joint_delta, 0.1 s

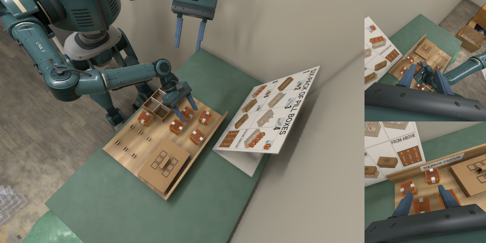R joints 85 9 -99 83 -143 69 85, 612 29 97, 75 5 -66, 7 -100 0, 65. L joints 90 25 -47 87 -97 93 5, 539 54 375, 37 -52 -77, -81 -58 0, 48. Torso joints 383. Camera 807 -271 739, -26 35 -90, 70 71 8

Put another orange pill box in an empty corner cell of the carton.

R497488512400534450438500 L501500500499501501500500
